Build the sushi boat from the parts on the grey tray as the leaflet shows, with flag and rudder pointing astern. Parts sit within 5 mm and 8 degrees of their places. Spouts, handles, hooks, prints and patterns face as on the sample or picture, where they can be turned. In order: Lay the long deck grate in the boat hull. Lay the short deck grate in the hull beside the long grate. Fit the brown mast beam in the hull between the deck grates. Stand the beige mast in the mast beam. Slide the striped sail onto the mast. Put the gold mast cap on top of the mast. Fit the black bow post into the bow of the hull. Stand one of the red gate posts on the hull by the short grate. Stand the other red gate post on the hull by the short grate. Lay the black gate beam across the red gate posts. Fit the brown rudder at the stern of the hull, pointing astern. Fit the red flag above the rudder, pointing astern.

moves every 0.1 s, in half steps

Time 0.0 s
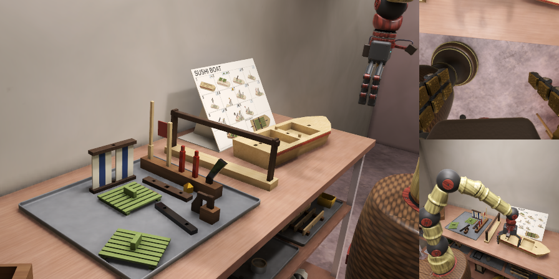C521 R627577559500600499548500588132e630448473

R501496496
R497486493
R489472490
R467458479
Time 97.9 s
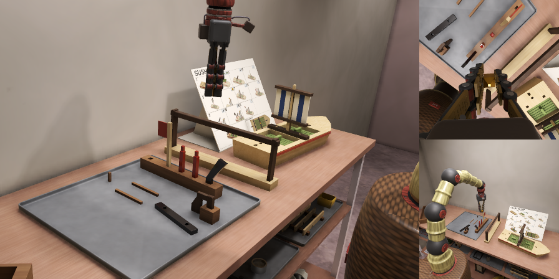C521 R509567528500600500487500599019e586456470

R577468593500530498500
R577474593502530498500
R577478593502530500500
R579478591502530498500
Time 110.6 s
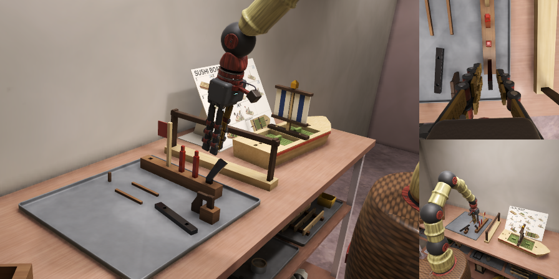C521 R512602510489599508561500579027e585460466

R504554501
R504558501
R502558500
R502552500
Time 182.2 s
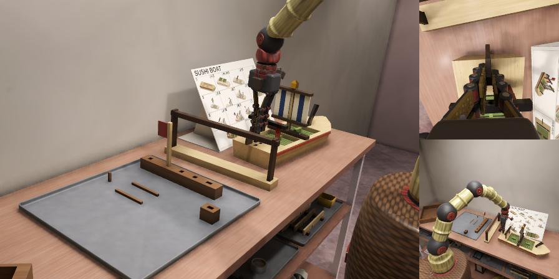C521 R548609576498600499427499569008e592475505

R499496494
hold
hold
hold
R500502498
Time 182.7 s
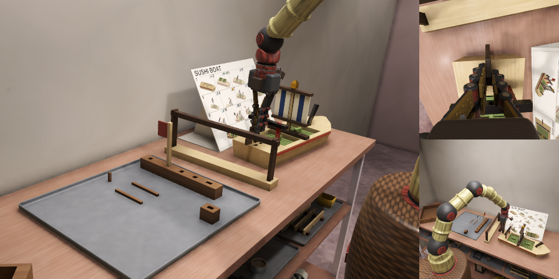C521 R548609576498600499427499569008e592475504

R502506498
R503508496
R500504498
R501504496
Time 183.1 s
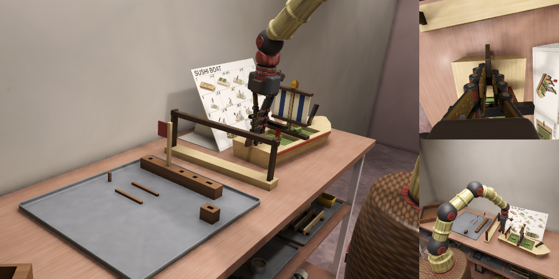C521 R548611576498600499427499569008e592476505

R500504498
R501506496
R500506498
R503508496
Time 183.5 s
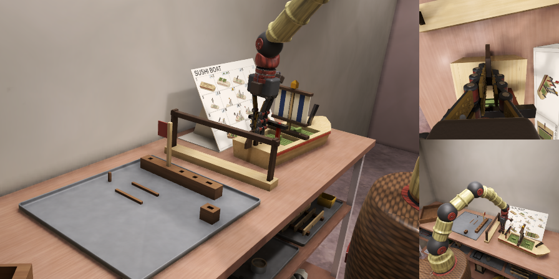C521 R548612576498600499427499569008e591477506

R503508496
hold
hold
hold
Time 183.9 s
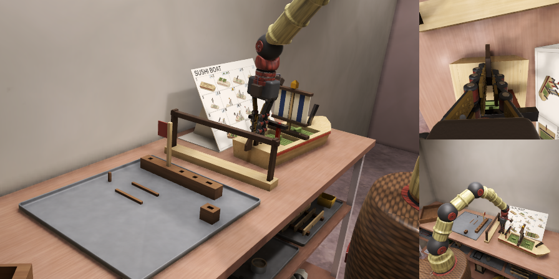C521 R548614576498600499427499569008e591478506

R500504498
R500514498
R500520498
R500516498
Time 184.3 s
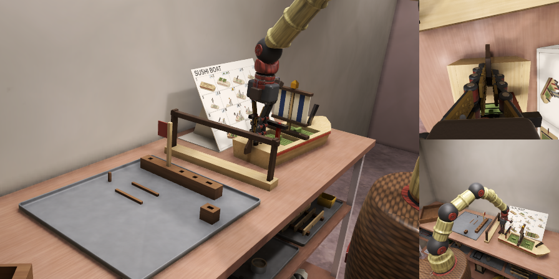C521 R548618576498600499427499569008e590479507

R501510496
R501506496
hold
hold
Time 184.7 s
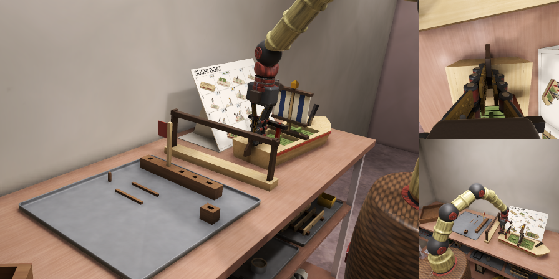C521 R548619576498600499427499569008e590480508

R500498498500500500515
hold
hold
hold
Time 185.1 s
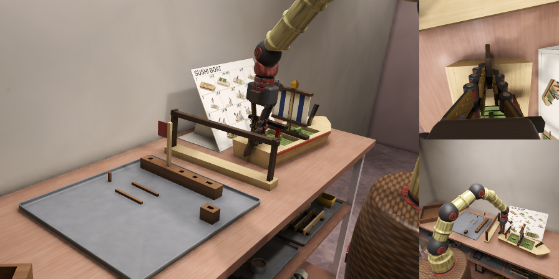C521 R548619576498600499427499569011e590481508

hold
hold
hold
hold
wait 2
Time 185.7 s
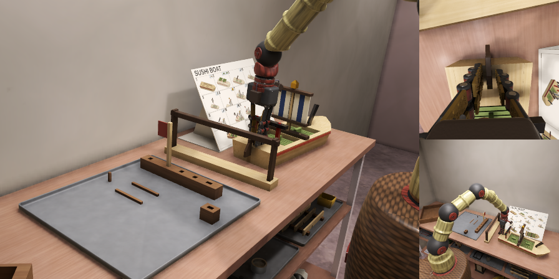C521 R548619576498600499427499569024e590481508

R502476498
R501452496
R497420495
R488404488500504500500
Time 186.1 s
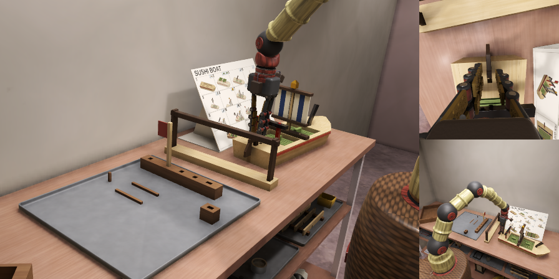C521 R547609575498600499427499569024e591476505

R471400479498514502500
R456412469495526503500
R450434466493534505500
R450448468495538507500
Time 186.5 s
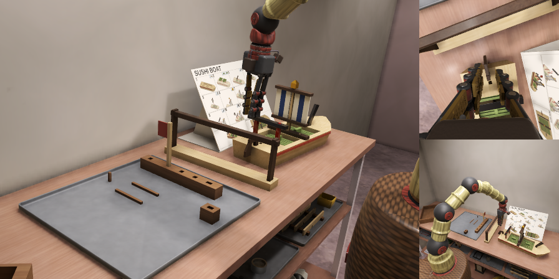C521 R539593570495600498441499581024e592469498

R450462466495540507500
R451466464495542507500
R449470464495540507500
R447470466497540508503
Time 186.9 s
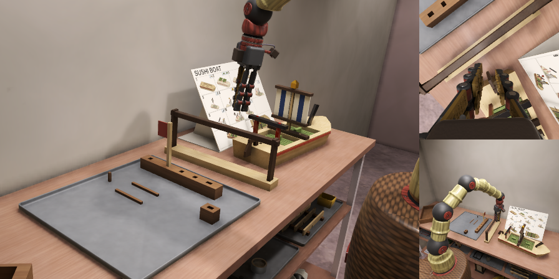C521 R530588565490599497463499593024e591466493

R447476464497540510500
R445476463499540510500
R447478464499540510500
R445478463499540508500
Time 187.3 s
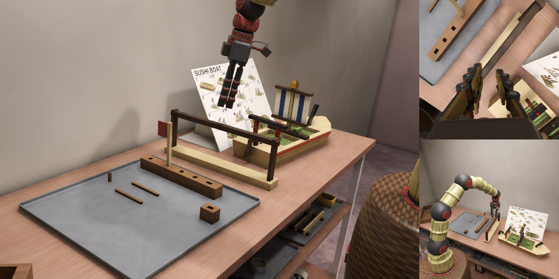C521 R517583557483599500494499600027e589463488

R445484463499540508500
R445484463500540510500
R445484463500540510500
R445484463500540510500
